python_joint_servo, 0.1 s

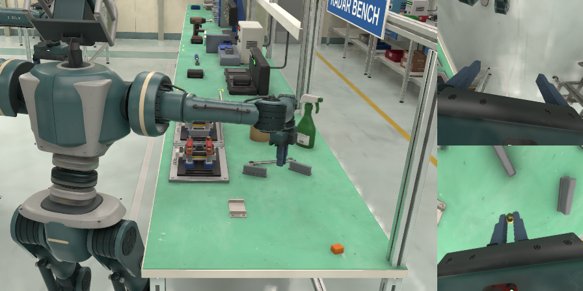R joints 66 92 -77 92 -90 79 -67, 356 -562 940, 0 -1 -100, 92 -39 0, 13. L joints -15 127 37 123 -51 84 -132, 328 256 1162, 0 0 -100, 0 100 0, 110. Torso joints 429. Base. Camera -1142 -662 1619, 90 19 -39, 22 -97 3
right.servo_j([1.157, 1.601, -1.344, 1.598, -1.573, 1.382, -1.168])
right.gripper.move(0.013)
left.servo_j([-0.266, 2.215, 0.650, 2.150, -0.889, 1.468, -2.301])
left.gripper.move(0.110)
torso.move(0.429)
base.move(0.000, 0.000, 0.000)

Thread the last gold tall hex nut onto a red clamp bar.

right.servo_j([1.164, 1.549, -1.310, 1.711, -1.604, 1.426, -1.318])
right.gripper.move(0.000)
